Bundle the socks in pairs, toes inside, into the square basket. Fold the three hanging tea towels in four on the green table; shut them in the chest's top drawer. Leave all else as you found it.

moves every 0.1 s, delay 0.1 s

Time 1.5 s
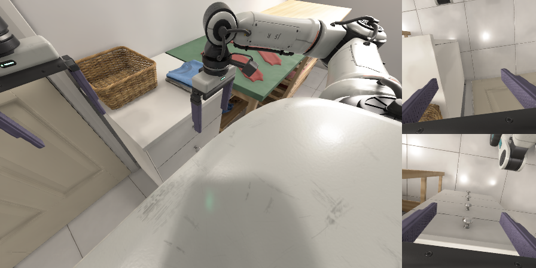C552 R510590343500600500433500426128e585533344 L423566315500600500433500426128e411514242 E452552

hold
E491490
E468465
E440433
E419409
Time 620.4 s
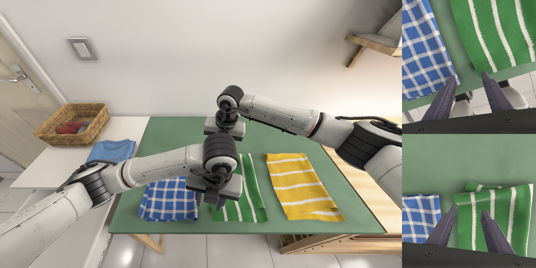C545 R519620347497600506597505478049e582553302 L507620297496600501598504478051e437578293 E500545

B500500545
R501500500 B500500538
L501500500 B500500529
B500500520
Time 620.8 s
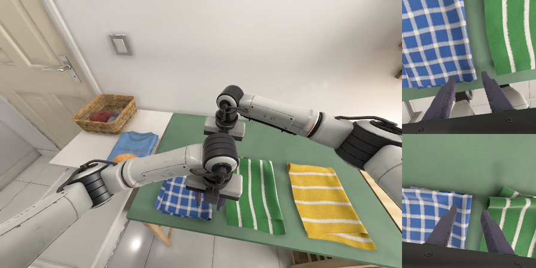C545 R519620347497600506597504478049e583553301 L507620297496600501598504478051e438578294 E500545

R501500499 B500500512
L501500500500501500500
R501500500
hold
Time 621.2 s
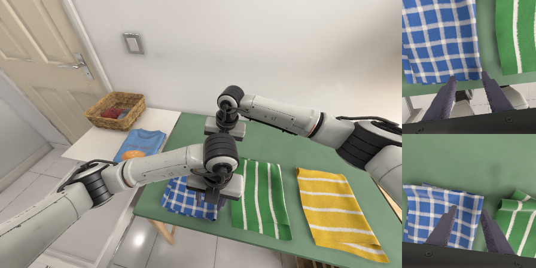C545 R519620347497600506597505478049e584553300 L507620297496600501597504477051e439578294 E500545

hold
hold
R503507500 L503508501500500500497e499497502
R507514501 L506516502e498494504
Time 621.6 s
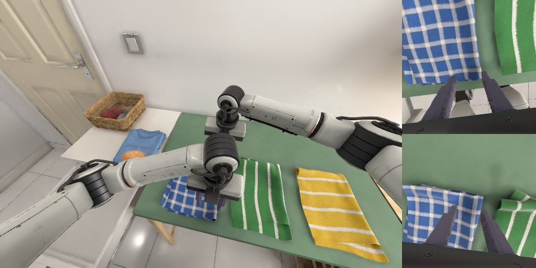C545 R520620347497600506597505478049e584553300 L507621298496600501597504477051e439578295 E500545

R508517502 L506519503500499500500e498492505
R507516501500499500500 L506518502e498492505
R504510500 L503511501e499495503
hold
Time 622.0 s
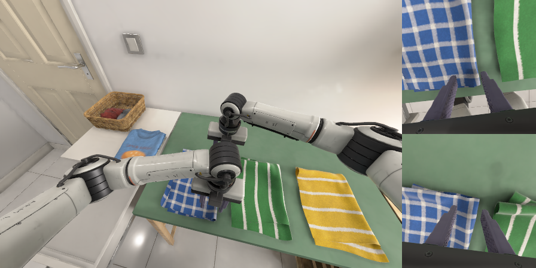C545 R523627347497600506598505479049e586556299 L510629298495600501597505478048e439575297 E500545

hold
hold
hold
R501505500 L501505500
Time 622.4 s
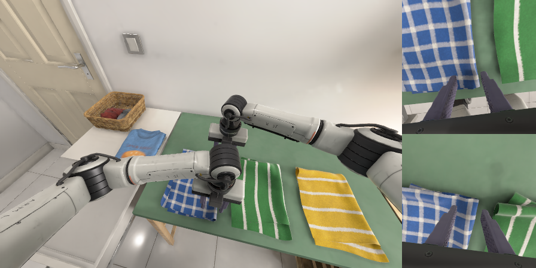C545 R523627347497600506598505479049e586556299 L510629298496600501597505478048e439575297 E500545

R501511500 L501509500e498497502
R500514500 L500511500e497495503
R500513500 L500511501e497497502
R500513500 L500511500e498500500
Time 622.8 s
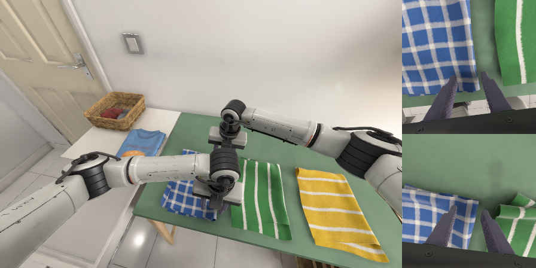C545 R523633347497600506598504479049e585558298 L510633298496600501597505478048e438573297 E500545

R500512500 L500510500
R500507500 L501506500
L500502500
hold
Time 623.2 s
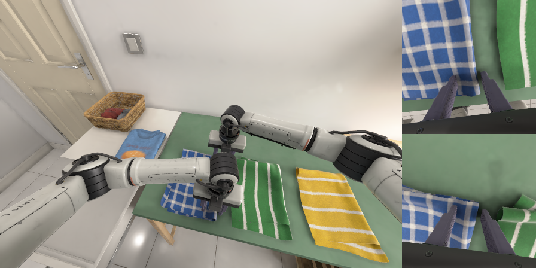C545 R523636347497600506598505479049e585560298 L510636298496600501597505478048e438574297 E500545

R500500500500501499500
hold
R500500500500500500500
hold
R500501500
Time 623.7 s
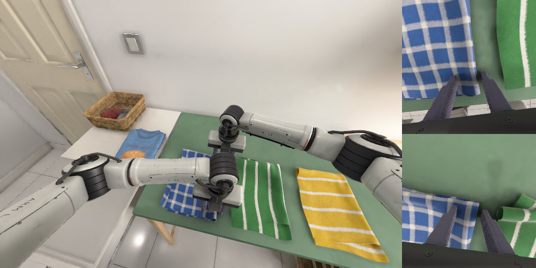C545 R523636347497600506598504478049e585560298 L510636298496600501597504478048e438574297 E500545

R499503500 L500501500
R499504501 L500502500
R500504501
L500501500
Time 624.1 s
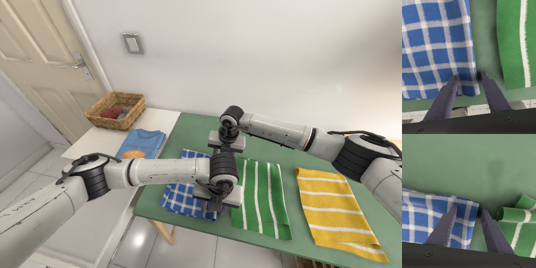C545 R523637348497600506598504478049e584560298 L510637299496600501597505478048e438574297 E500545

L500502500
R500503500
L500502500
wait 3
R500503500500500500492 L500502500499499499493
hold
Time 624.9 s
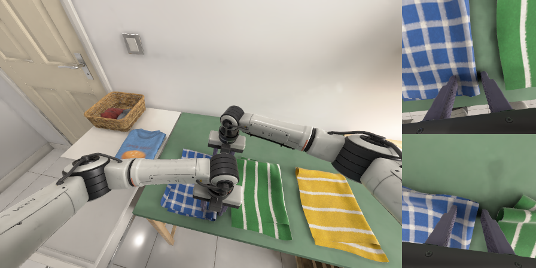C545 R523637348497600506598504478049e585560298 L510637299495600501597505478048e438574297 E500545

R499503500500500499485 L499502500500500499486
hold
R500503500500500499486 L498502500499500500479
R501503500 L500502500
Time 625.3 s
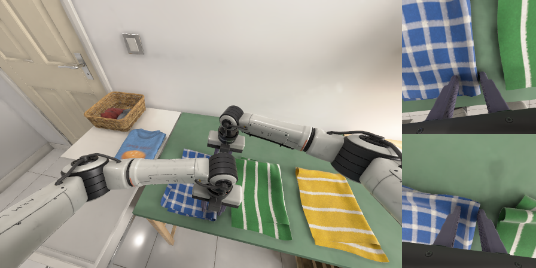C545 R523637348497600506598505479028e584560298 L510637299496600501598504478028e438574297 E500545

R501504500500500499492 L500502500500500499492
R501504500 L499502500
R501504500499500499493 L498503501500500500493
L497503501
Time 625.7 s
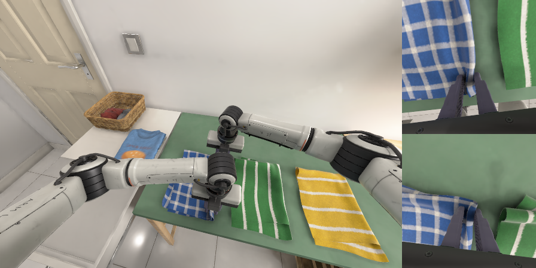C545 R522637348497600506598505478015e583560299 L510636299497600501598503478015e437574297 E500545

R500504500500500500493 L497503500500499500493
R499503500
R498504500500500500494 L497504500499500501494
R498504500500500499494 L496503500499500501494
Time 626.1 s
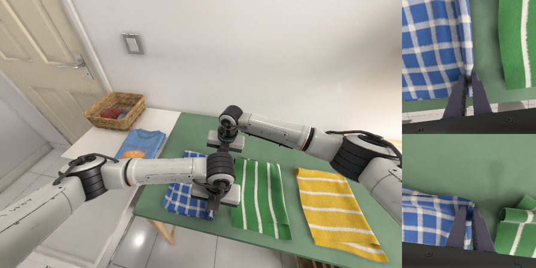C545 R522637348497600506598504478011e583560299 L509636299497600501598503479011e436574297 E500545

R498503500500500500495 L496503500500500501495
R498503500500500500495
R498504500500500500495
L496503500499500501500
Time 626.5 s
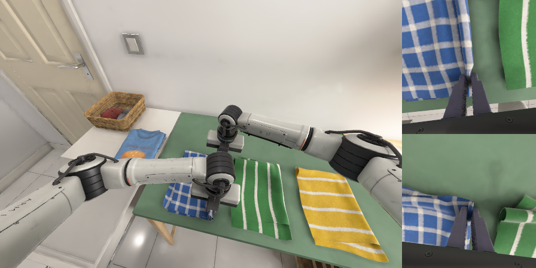C545 R522637348498600506597504478011e583560299 L509636299497600501598503479011e436574297 E500545

hold
hold
L497504499
hold
hold
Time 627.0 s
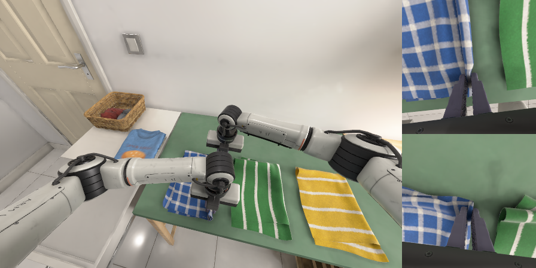C545 R522637348498600506597504478011e583560299 L509636299497600501598503479011e436574297 E500545

R495495501501499501500 L496494500
R493485501 L496485500500501502500
R493478502501500501500 L497478500500501502500e502484509
R493475502501500501500 L497475500e501476512
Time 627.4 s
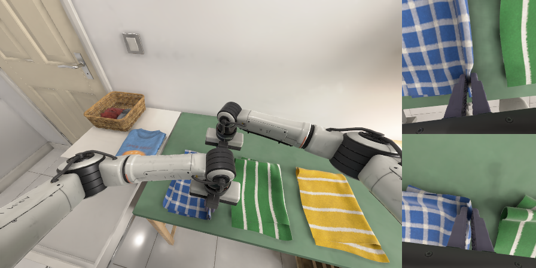C545 R520631348496600507598505479010e583558299 L508630299495600501597505478010e436571299 E500545

R492474502502500500500 L495474501501500500500e496473512
R491474502502500498500 L494474501501500499500e492474510
R491473502502500497500 L492473502501500498500e489475508
R491472502502500498500 L491472502502500498500e486471508
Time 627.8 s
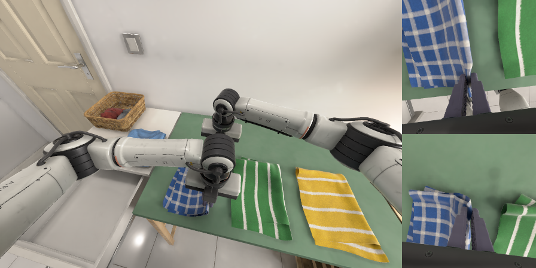C545 R516619349499599510598504479010e580552302 L505619300497600503598504478010e433559303 E500545

R490471502502500498500 L489471502502500498500e485474506
R489470502502500498500 L488471503501500498500e485479503
R489471502502500498500 L489472503501500498500e485476502
R490471502501500498500 L489472503502500499500e488473502
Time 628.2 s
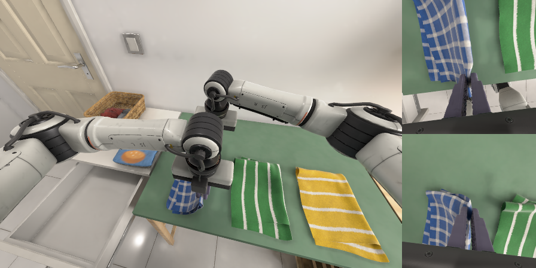C545 R511606350501599513598501479010e576545304 L500606301500600506598501478010e426548305 E500545

R490472503501500499500 L490472502502500499500e488476501
R489472503 L490472502502500500500
R489472502501500500500 L490472502502500500500e490473500
R490474502502500500500e494494500 L489474503502500500500e489472498
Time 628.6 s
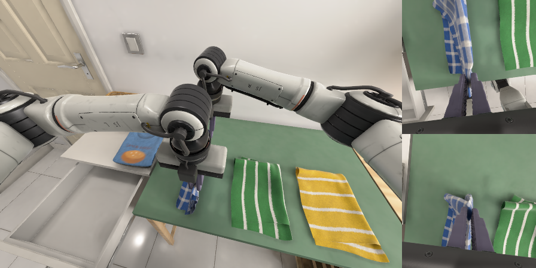C545 R507592351502599515598501479010e570538306 L496592302502600510598501479010e421536305 E500545

R490475502e489484502 L490475502502501500500
R491476502501500499500 L491477502
R491478502 L491479502501500500500e491482496
R492482502501500500500 L492482502e491479495
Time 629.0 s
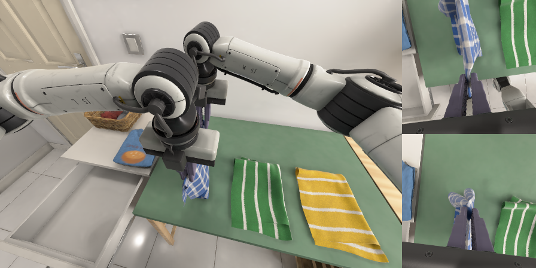C545 R503582352503599517598501479010e565532306 L491582303502599512598501478010e416528304 E500545

R495489501 L496488501501500500500e494483496
R499496500 Le499495499
hold
hold
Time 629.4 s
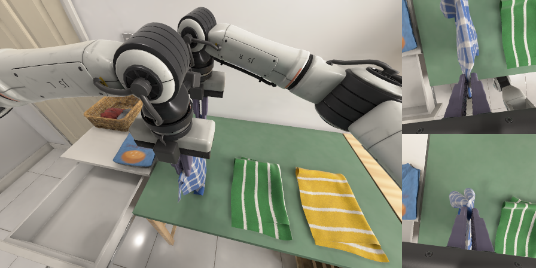C545 R501579352503598517598501479010e564530306 L490579303502599513598501478010e415524303 E500545

hold
L499500500
R504500502500504501500 L496501503501504500500
R507501503500508501500 L493501505501508501500
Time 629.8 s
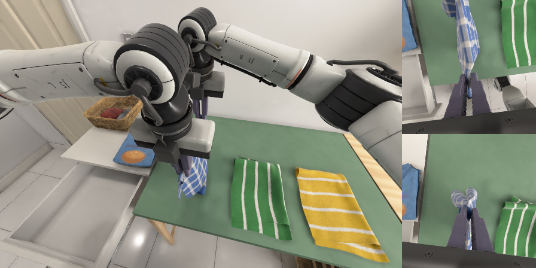C545 R502579353503598517597501476010e564531306 L490579304502599513597501476010e414524303 E500545

R509501503501510501500 L491501507501510502500
R510501502501511501500 L490500508501511502500
R509501502501511502500 L490501508501511502500
R509500502501511502500 L490501509501511502500
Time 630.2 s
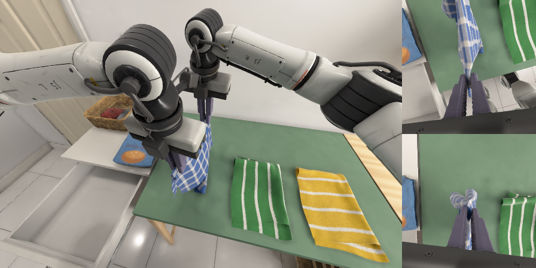C545 R506580354503598518592504461010e567531306 L485580307502599514592504460010e410525301 E500545

R510500501501512502500 L489501510501512502500
R510501500501513502500 L490501510501513501500
R509501500501513502500 L490501511501513501500
R509501499500513502500 L490500512501513502500
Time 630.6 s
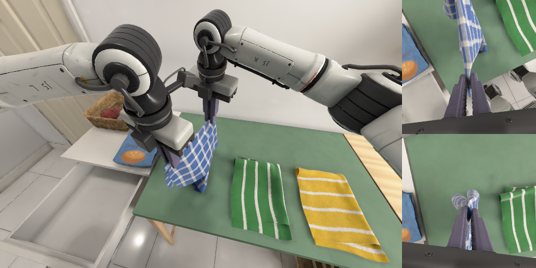C545 R510580354504598519582508444004e571532306 L481580312503599515582506443010e405527299 E500545

R509501498500513502500 L490500513502513502500
R509501498501514502500e510499498 L490501514502513502500
R509501497501514502500e510493498 L490501515501514502500
R509501497501514502500 L490501516501514502500
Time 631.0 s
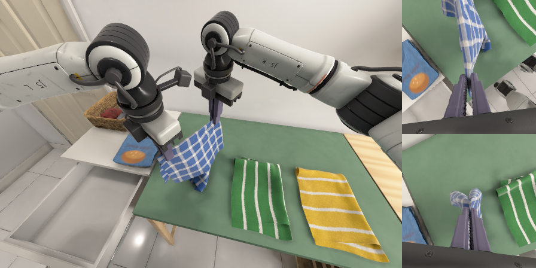C545 R514580353504598519568511428004e576531305 L477580318503599516568510427010e401528297 E500545

R508500497501514502500 L491501517502514502500
R508501497501514502500 L492500517502514502500
R507501496501515502500 L492501517501514503500e494498497
R506501495500515502500 L493501517501515503500
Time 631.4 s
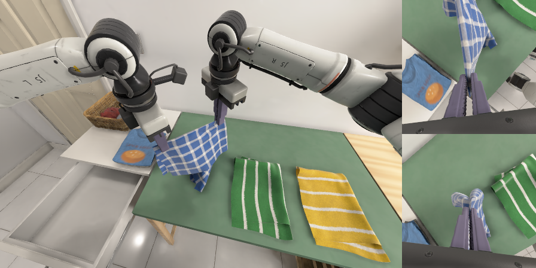C545 R517581351505598520550515415004e579532304 L473581326504598517550513414010e399529296 E500545

R506501495500514502500 L494501518502515502500
R506502495501514502500e507498498 L494501518502514502500
R504501494501514502500e506491498 L495501518501514502500
R503500494501514502500 L496501518501514502500
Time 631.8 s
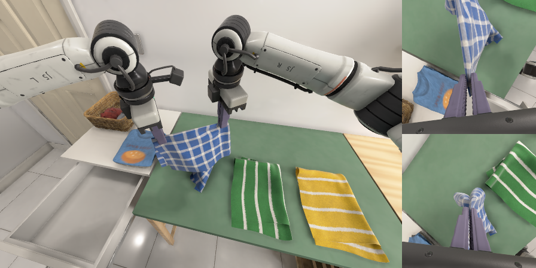C545 R520581348506598520530517406004e582530303 L470581334505598518529516406010e398529295 E500545

R503501494501514502500 L497501518502513502500
R501501495501513502500 L498500518502513502500
R500501495500513502500 L498500517502513502500
R500501494500512502500 L498501517502512501500
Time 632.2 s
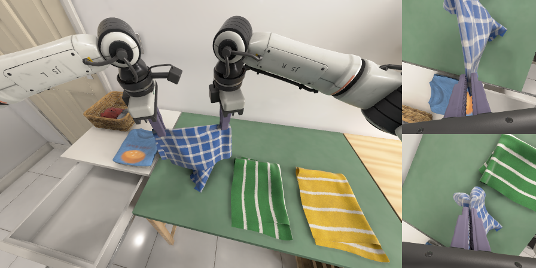C545 R520581346507598520508519402004e583530303 L469581342506598519508519402010e399530296 E500545

R499501494501512502500 L499501517501512501500
R499501495501512502500 L500500516501512502500
R499501495500511502500 L500500515502511502500
R499501494500510501500 L500500515502511501500
